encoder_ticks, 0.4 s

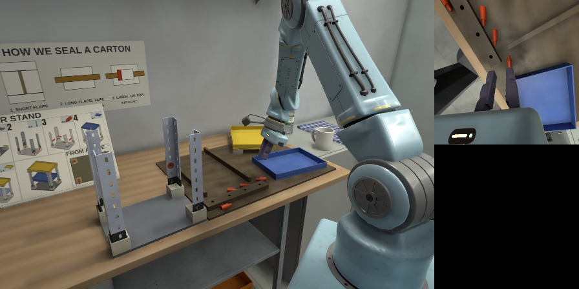R joints 32 37 -19 114 33 55 30, 424 -280 112, 22 30 -93, 76 -65 -3, 18. Torso joints 579. Base. Camera 90 480 480, 52 -77 -38, -83 -56 -1
2415,2468,1832,3339,2419,2673,2393,18,579,0,0,2048

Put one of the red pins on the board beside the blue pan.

2507,2534,1897,3366,2602,2611,2277,18,579,0,0,2048
